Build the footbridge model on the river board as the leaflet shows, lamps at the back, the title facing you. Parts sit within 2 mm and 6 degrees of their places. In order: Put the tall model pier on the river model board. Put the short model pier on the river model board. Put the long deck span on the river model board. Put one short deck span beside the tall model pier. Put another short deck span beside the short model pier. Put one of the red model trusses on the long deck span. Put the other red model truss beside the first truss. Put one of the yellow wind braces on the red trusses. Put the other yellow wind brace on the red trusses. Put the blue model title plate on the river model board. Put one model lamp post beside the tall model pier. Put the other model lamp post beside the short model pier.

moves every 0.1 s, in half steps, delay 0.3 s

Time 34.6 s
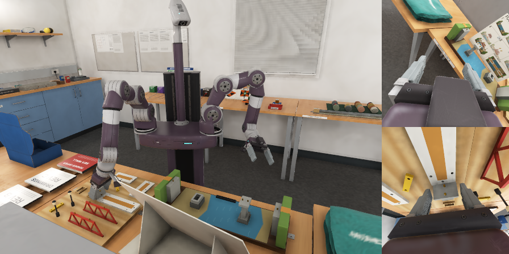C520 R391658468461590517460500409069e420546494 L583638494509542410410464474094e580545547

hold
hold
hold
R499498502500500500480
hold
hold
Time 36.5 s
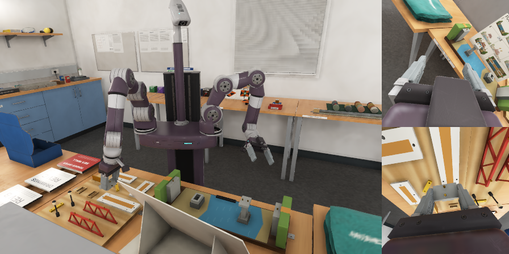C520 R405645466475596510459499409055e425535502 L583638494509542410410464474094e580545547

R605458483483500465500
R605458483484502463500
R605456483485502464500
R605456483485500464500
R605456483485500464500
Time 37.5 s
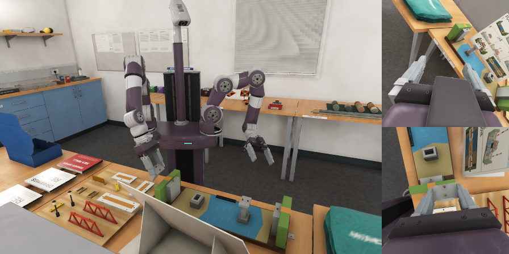C520 R465623456538590480456499410055e436523517 L583638494509542410410464474094e580545547

R594540485483502467500e534550463
R588542486485502468500
R570538489488502475500
R548532493491502482500
R524524499495500489500
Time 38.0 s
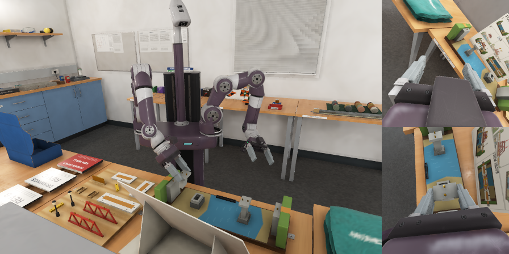C520 R493629452563572469455500410055e444531511 L583639494509542410410464474094e579545547

R507516500
R500510500
R499506502
hold
R499500502
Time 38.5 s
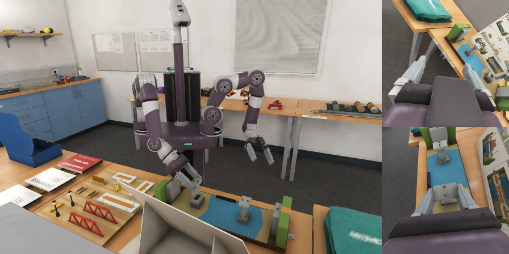C520 R502636450570562465455500411055e449542506 L583638494509542410410464474094e579545547

hold
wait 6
R503500499498500496500
R506504499496500495500
R503504499
R500502500
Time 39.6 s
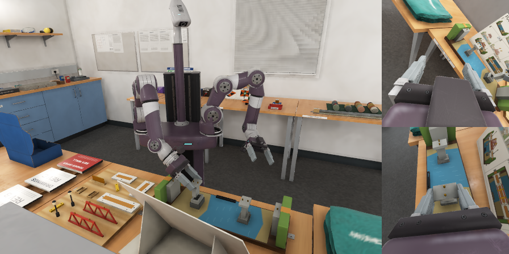C520 R502637450570562465455500411055e449542505 L583638494509542410410464474094e579545547

hold
hold
hold
R499500502
R499506502
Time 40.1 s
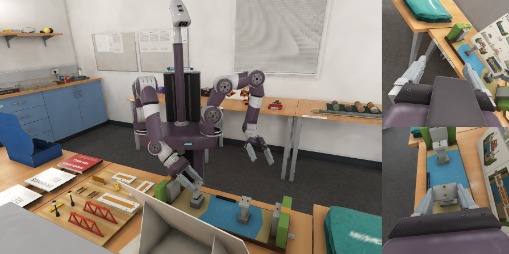C520 R503638450571560464455499411055e450544504 L583638494509542410410464474094e579545547

R499510502502500501500
R499510502
R499510502
R497510501
R497508501
R499508502
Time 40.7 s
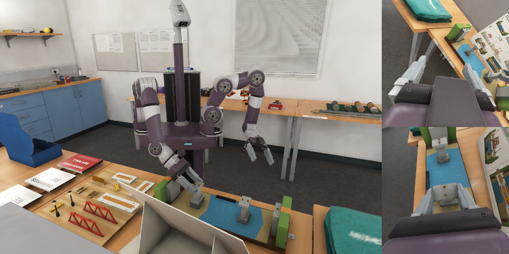C520 R504641450571561464455500411055e450545504 L583638494509542410410464474094e579545547

R499508502
R499504502
hold
hold
R497500501500500500514
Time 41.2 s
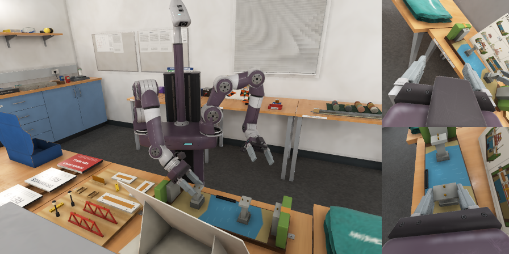C520 R504643450571561464455500411055e450548502 L583638494509542410410464474094e579545547

hold
hold
R499498502
hold
hold
R499496502
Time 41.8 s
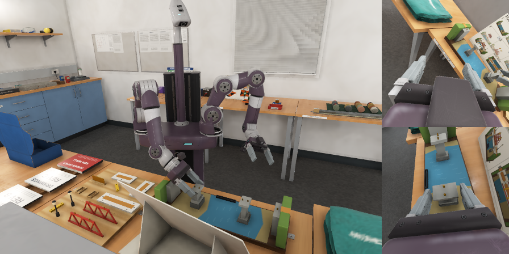C520 R504643450571561464455500411069e450548502 L583638494509542410410464474094e579545547

R499484502
R497468501
R496452502
R487446506501500503503
R456460516504500508500
R420480526506500513500
R400490532508500517500
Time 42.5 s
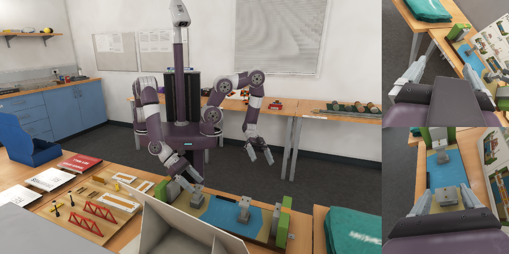C520 R503637450571561464455500411069e449543505 L583638494509542410410464474094e579545547

R394492533509498518500
R393494535511500519500
R395494536511500519500
R395492536510500521500
R393492535510500521500
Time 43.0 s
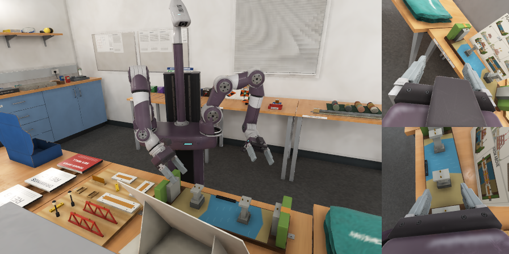C520 R483631456563571468455499411072e439532512 L583638494509542410410464474094e579545547

R393492535510500521500
R392492536511500519500
R397492535509500518500
R407492532509500518500
R427494524509500516500
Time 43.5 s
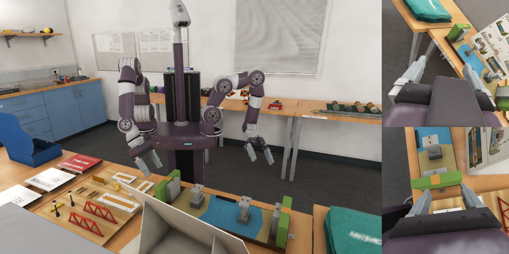C520 R455629466549583474455498411072e428524520 L583638494509542410410464474094e579545547

R450498517505500511500
R475500510
hold
R497500501502500501500
hold
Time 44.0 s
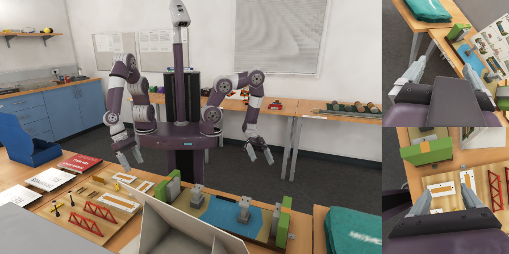C520 R434627473538590479455498411072e422520525 L583638494509542410410464474094e579545547

hold
hold
R494500501501496503500
R484506502497488508500
R468512501492476516500
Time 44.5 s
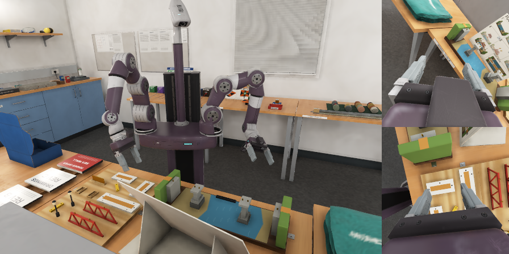C520 R432627473537591480455499411072e422520525 L583638494509542410410464474094e579545547

R452518500488464526500
R437520497487452534500
R423522492484438542500
R411522486483422551500
R399520479483410558500
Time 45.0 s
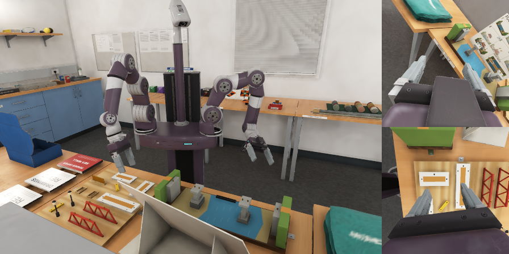C520 R425630473527594481476487404072e421520525 L583638494509542410410464474094e579545547

R396514469482398563500
R395506459485386567500
R400498448487376573500
R410492440488366576500
R425488431490358580500
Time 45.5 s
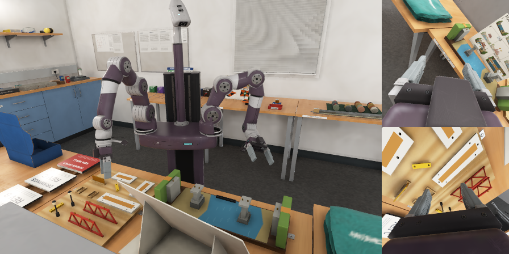C520 R399635467496596474562482424072e417523521 L583638494509542410410464474094e579545547

R444484429491352583500
R469480431490350584500
R496482440489348586500
R525488452485348584500e469522489
R544488462480354580500e470518487
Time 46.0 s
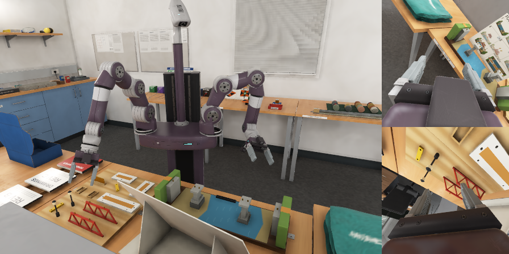C520 R381634450482582446582543537072e410528516 L583638494509542410410464474094e579545547

R558484471474362576500e476516489
R564482483467370572500e479516491
R566482498461376566500e481516492
R565488514461384558500e481516492
R562492526461390551500e482516491
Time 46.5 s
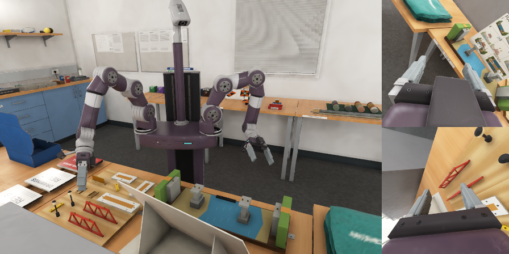C520 R390630438515568428451568554072e403533514 L583638494509542410410464474094e580545547

R553496535461400541500e482516491
R546498543461410534500e484514492
R538500547464418529500e484512494
R530500546468430522500e486510496
R522500543473442516500e487510494 Le498500499
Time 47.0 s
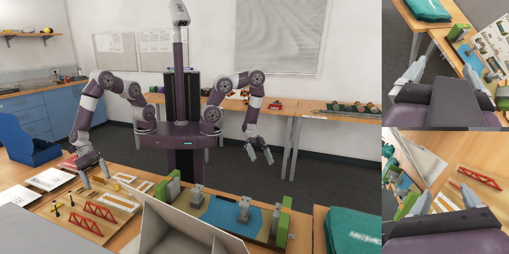C520 R406628444553560440415532458072e399537512 L583638494509542410410464474094e580545547

R516500537479452510500
R510500528484464506500
R507500519491478503500
R503498509494490501500
R502498504
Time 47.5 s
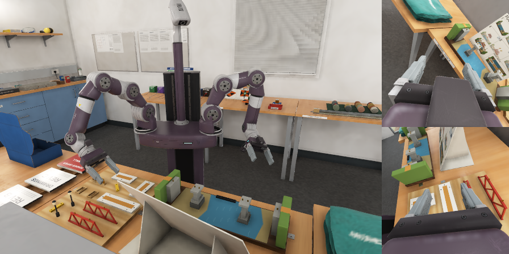C520 R413628454570558460449503414072e396539511 L583638494509542410410464474094e580545547

hold
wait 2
R500514500
R500534500
R499552502
R497562501502500501500
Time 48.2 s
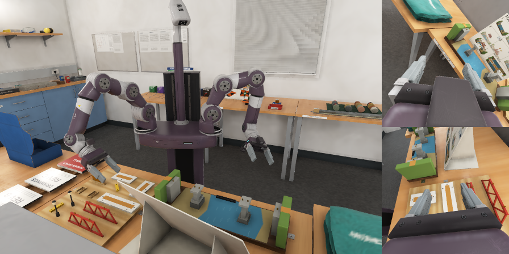C520 R413629456573558463455499411072e395539511 L583638494509542410410464474094e580545547

R497566501
R500564500
R499550502
R499536502
R499518502
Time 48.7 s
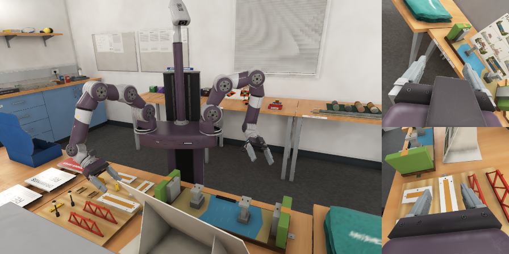C520 R413643456573558463455500411072e391549505 L583638494509542410410464474094e580545547

hold
R501498503500500500500
hold
R500498500
hold
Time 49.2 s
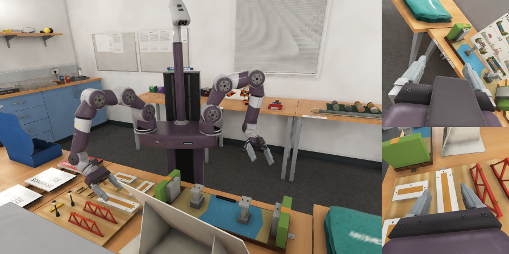C520 R413651456573558463455499411072e389556503 L583638494509542410410464474094e580545547

R503502499
R511510498
R518520495
R518532495498500499500
R514534497
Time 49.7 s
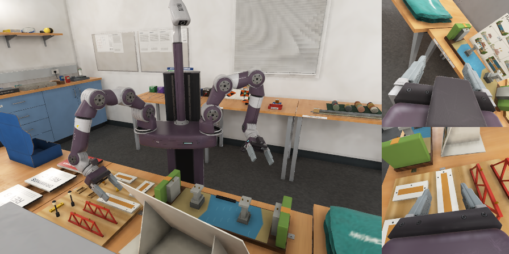C520 R413651456573558463455500411072e390556503 L583638494509542410410464474094e580545547

R506530499
R500518500
hold
R499500502
R499500502499502502493
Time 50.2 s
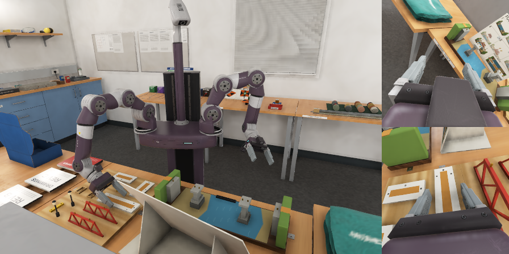C520 R417659454573557463456499410072e390563499 L583638494509542410410464474094e580545547

hold
R502498501500500500500
hold
R499498502
R499498502500500500480
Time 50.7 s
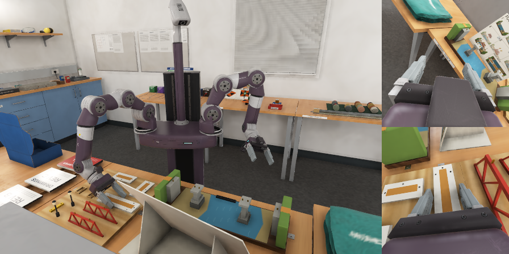C520 R417660455572558462455499411065e390563499 L583638494509542410410464474094e580545547

hold
hold
hold
hold
hold
R499480502
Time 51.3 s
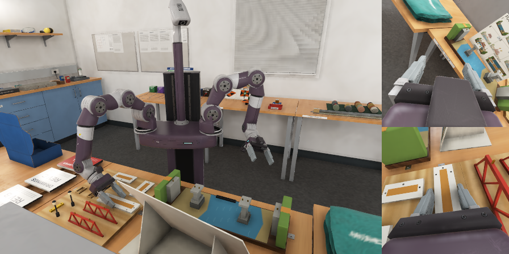C520 R417660455573558463455499411057e390563499 L583638494509542410410464474094e580545547

R506460499
R525444490
R549434480
R566432472
R575434470
R579434468
R580440469
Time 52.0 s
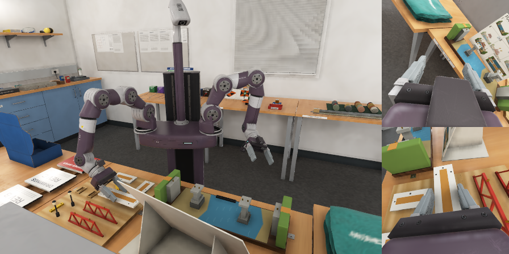C520 R423649452572558463455499411057e396554500 L583638494510542410410464474094e580545547

R588458469
R595476469
R599488470
R601492474
R601494481
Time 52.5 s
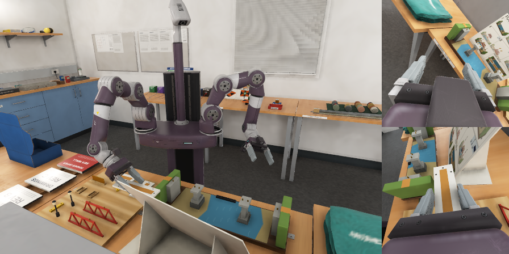C520 R442635444572558463455499411057e413542500 L583638494510542410410464474094e580545547

R602496484
R603496489
R603496494
R602496498
R604496502500500500500
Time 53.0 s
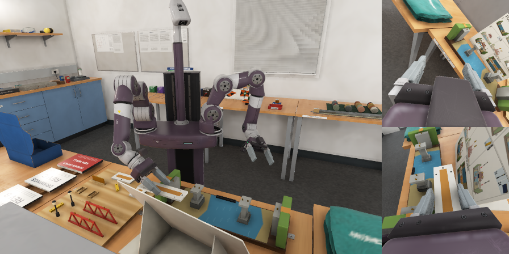C520 R473632436573558463455499411057e430542498 L583638494510542410410464474094e580545547

R605496505
R603496508
R603496511
R598496512
R579502511
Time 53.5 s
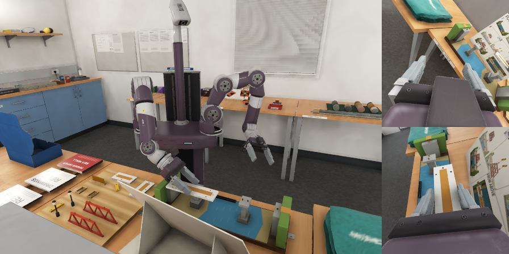C520 R502632435572558463455499411057e447544499 L583638494510542410410464474094e580545547

R557508509
R528510504
R506510502
R497510501
R497508501
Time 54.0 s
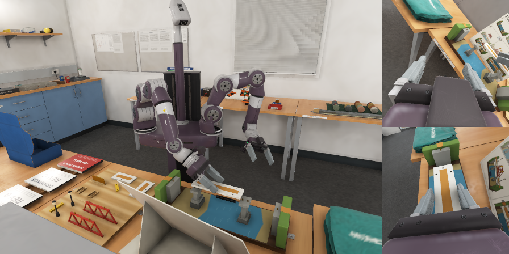C520 R525632438572558463455499411057e461547501 L583638494509542410410464474094e580545547

hold
hold
hold
R500500500
R502500497
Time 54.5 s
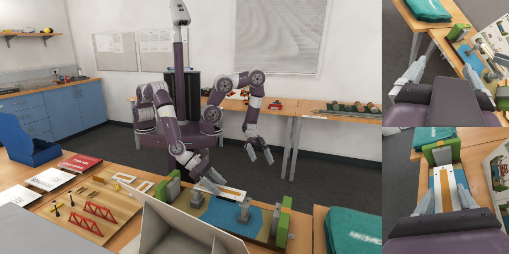C520 R526635438573558463455499411057e462550500 L583638494509542410410464474094e580545547

R501500498
hold
R499500502
hold
hold
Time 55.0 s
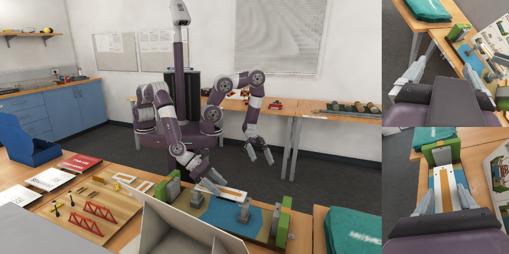C520 R527635437573558463455499411057e462550500 L583638494509542410410464474094e580545547

hold
R496498502
R496500502
R497504501498500499500
R499508502
R499508502
R499506502
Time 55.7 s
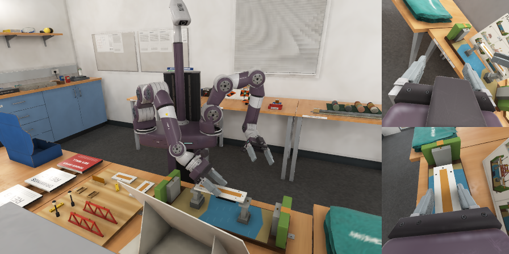C520 R527636437573558463455499411057e462550500 L583638494509542410410464474094e580545547

R497506501
R497504501
hold
hold
R499502502500500500514
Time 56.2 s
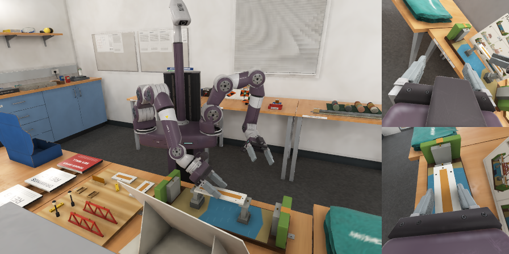C520 R527638437573557463455499411057e462553499 L583638494509542410410464474094e580545547

hold
hold
hold
hold
hold
R497478501
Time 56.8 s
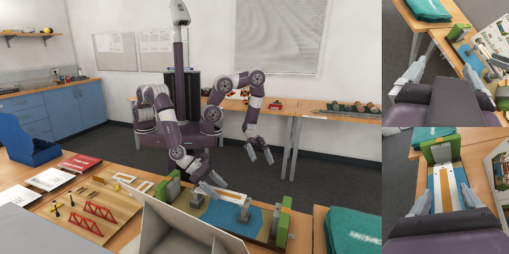C520 R527639437573557463455499411071e463553499 L583638494509542410410464474094e580545547

R491462503
R463462512
R432474522
R409486529502500501500
R399498534
R396504537
R396504537
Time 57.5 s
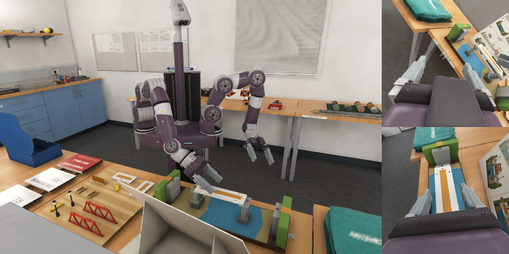C520 R519632440573557462455499411071e457546502 L583638494509542410410464474094e580545547

R397504540502498501500
R399504541
R398504542
R399504544
R401506547501498503500
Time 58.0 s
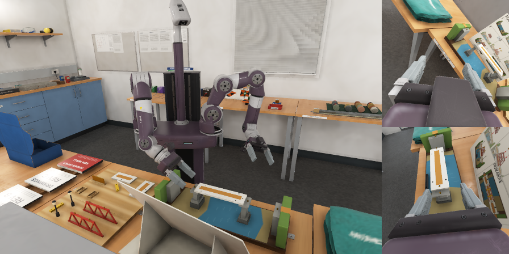C520 R492632449573558463455499411071e442539505 L583638494509542410410464474094e580545547

R402508550
R404514554
R406520555502500501500
R409524557
R413524560e428508510 Le498500499
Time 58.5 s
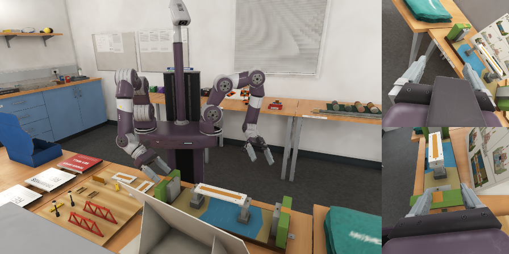C520 R465634461572559463456499410071e426536509 L583638494509542410410464474094e580545547

R413524562e427510519
R415524563503498502500e431516528
R415524566
R417524567
R419524568
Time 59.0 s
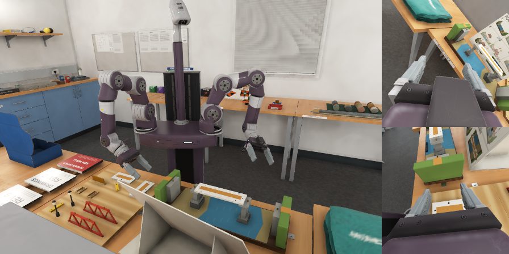C520 R441639477572559463455499411071e407538514 L583638494509542410410464474094e580545547

R420524570
R423524569502498504500
R432524563
R451526545
R473526523
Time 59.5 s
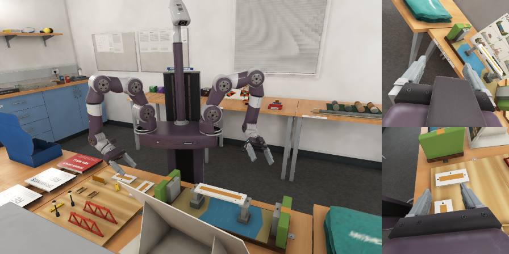C520 R418645495572560464456499410071e389544526 L583638494509542410410464474094e579545547

R490516508
hold
hold
Re513506509
R499500502
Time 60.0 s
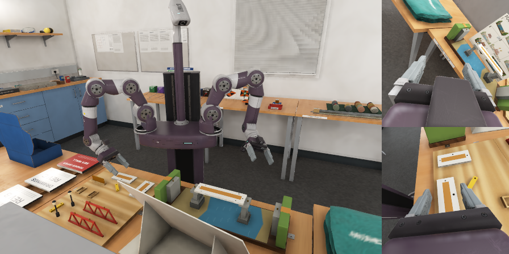C520 R407651505571561465456499410071e381549533 L583638494509542410410464474094e579545547

hold
R500500500e508504503 Le502500501
R507508497
R513516494
R512526493
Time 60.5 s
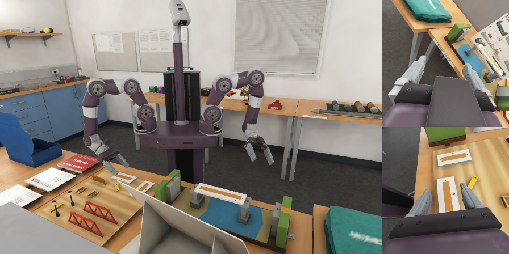C520 R407651505571562465457499410071e382549534 L583638494509542410410464474094e579545547

R511534495
R507532497
R503524499
R500512500
hold
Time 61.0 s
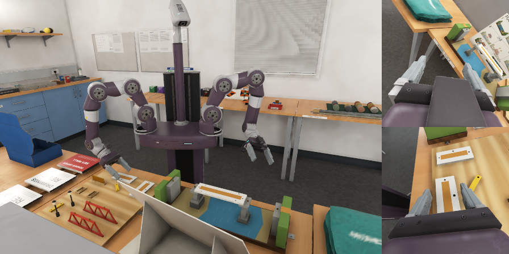C520 R410657504571561466457499410071e383555532 L583638494509542410410464474094e579545547

hold
R500498500501502503494
Re514502507
R500500500500500500500
hold
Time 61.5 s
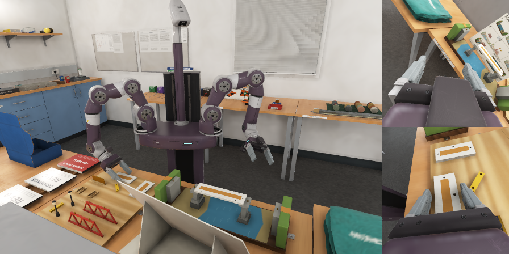C520 R410660504571562465457499410071e384558532 L583638494509542410410464474094e579545547

hold
R498498499500500500480
hold
hold
hold
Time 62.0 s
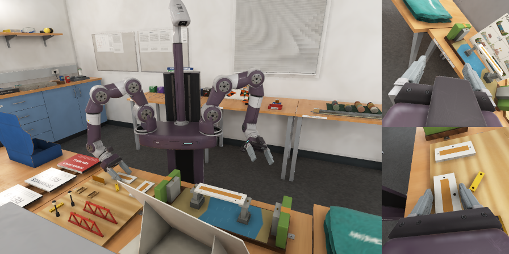C520 R410660504570562465456499410057e385558533 L583638494509542410410464474094e579545547

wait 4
R500500500
hold
hold
hold
R501480498
R506460494
R529452478
R556452458
R573454445
R577456441
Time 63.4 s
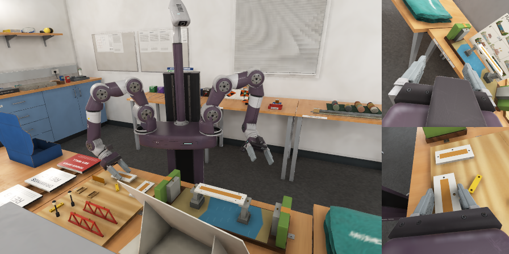C520 R411656503570562465456499410058e387554533 L583638494510542410410464474094e579545547

R579458439499502497500
R580460440
R581458443
R582458444
R584460445
